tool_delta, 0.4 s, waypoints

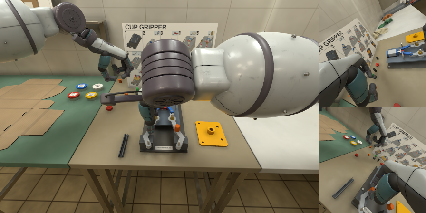R -30 319 337, -1 100 3, -15 -3 99, 2, tips 23 42 153, 25 72 154, 9 56 78. L -171 279 563, 0 100 0, -83 0 -55, 8, tips 24 -38 134, 26 -78 135, 8 -54 93. Base. Camera 394, 0 60 80, 100 0 0

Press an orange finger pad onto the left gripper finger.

R500499510500500500498t502513496i502486495m500500500 L500500500500500500501t500500500i500500500m500500500
